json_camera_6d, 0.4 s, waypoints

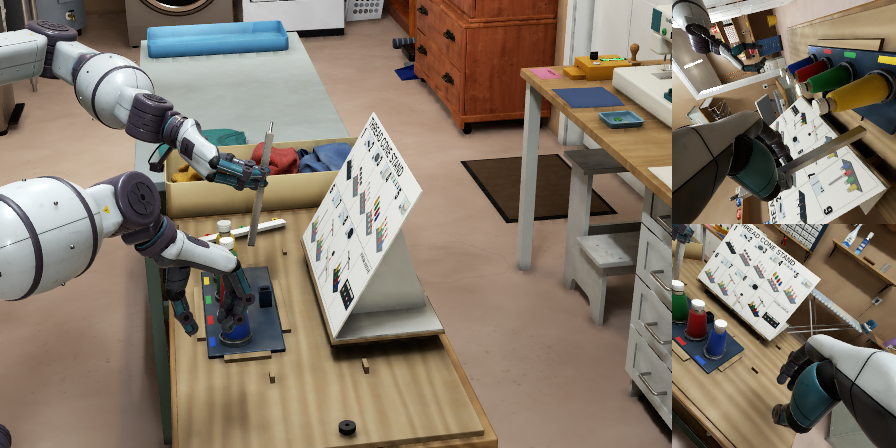R -196 148 1605, 1 91 41, 93 -16 33, 33, tips 21 31 153, 33 84 154, 9 85 154. L -150 -99 2036, 94 21 25, -15 -40 90, 8, tips 22 -44 152, 34 -72 154, 10 -72 154. Base. Camera 971, -2 -91 -41
{"right": {"position": [-0.196, 0.148, 1.605], "rotation": [-0.365, -0.380, 0.850, 0.931, -0.163, 0.327], "gripper": 0.033, "thumb": [0.021, 0.031, 0.153], "index": [0.033, 0.084, 0.154], "middle": [0.009, 0.085, 0.154]}, "left": {"position": [-0.150, -0.099, 2.036], "rotation": [-0.290, 0.893, 0.345, -0.155, -0.400, 0.903], "gripper": 0.008, "thumb": [0.022, -0.044, 0.152], "index": [0.034, -0.072, 0.154], "middle": [0.010, -0.072, 0.154]}, "base": [0.000, 0.000, 0.000]}

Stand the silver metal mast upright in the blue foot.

{"right": {"position": [-0.196, 0.148, 1.605], "rotation": [-0.365, -0.379, 0.850, 0.931, -0.163, 0.327], "gripper": 0.033, "thumb": [0.021, 0.031, 0.153], "index": [0.033, 0.084, 0.154], "middle": [0.009, 0.085, 0.154]}, "left": {"position": [-0.149, -0.081, 1.924], "rotation": [-0.097, 0.918, 0.385, -0.152, -0.396, 0.905], "gripper": 0.000, "thumb": [0.026, -0.073, 0.140], "index": [0.031, -0.058, 0.148], "middle": [0.008, -0.058, 0.147]}, "base": [0.000, 0.000, 0.000]}
